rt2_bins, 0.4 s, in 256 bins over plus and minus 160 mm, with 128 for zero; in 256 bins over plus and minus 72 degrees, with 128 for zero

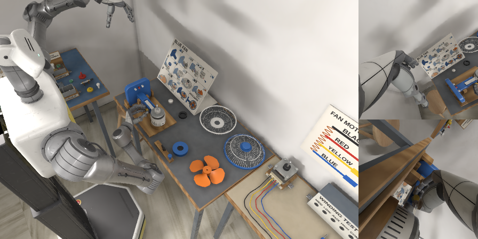R 504 170 876, 100 1 -1, -1 100 -5, 14, tips 16 35 134, 26 66 135, 6 65 135, -11 61 132. L 529 385 1314, 0 0 -100, -100 0 0, 104, tips 9 10 133, 25 -112 135, 7 -113 135, -11 -113 131. Base. Camera 121 -718 1959, 36 52 -77, 83 -56 1

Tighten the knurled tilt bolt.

0 128 128 127 172 129 128 255 128 118 131 129 134 130 128 129 128 128 128 128 128 129 128 128 128 128 0 128 128 128 128 128 128 128 128 128 128 128 128 128 128 128
